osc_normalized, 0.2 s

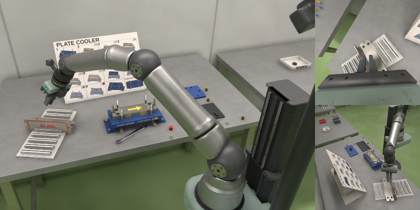R 545 -576 136, 47 -26 -84, -76 -61 -24, 9. Camera 461 558 856, -27 -77 -57, -95 32 2

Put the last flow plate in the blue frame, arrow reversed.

[0.040, -0.014, -0.076, -0.008, 0.283, 0.355, 0.83]
